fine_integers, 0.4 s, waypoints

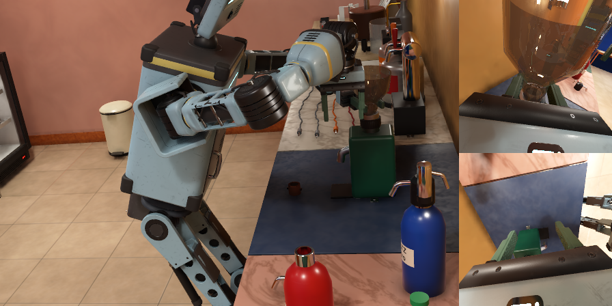R 466 -208 330, -2 1 -100, -100 -5 2, 78. L 543 -10 279, 47 -87 -13, -88 -47 1, 44. Base. Camera 514 -1745 889, -21 90 -38, 98 17 -13
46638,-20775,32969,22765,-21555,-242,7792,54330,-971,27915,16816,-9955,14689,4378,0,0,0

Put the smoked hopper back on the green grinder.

46640,-20769,32875,22764,-21555,-247,7792,54423,-969,27374,16347,-9677,15026,3920,-2,7,0
